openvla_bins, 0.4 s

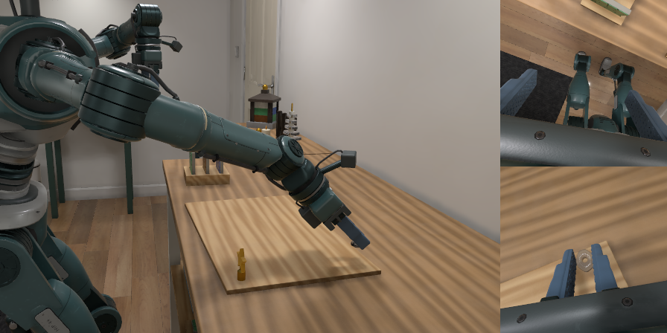R 196 128 838, 69 69 24, 9 25 -96, 21. L -277 -199 1293, -2 97 25, 39 24 -89, 110. Base. Camera 387, 2 -97 -25

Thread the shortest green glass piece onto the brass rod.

120 73 171 128 108 123 0 128 128 128 128 128 128 255 128 128 128
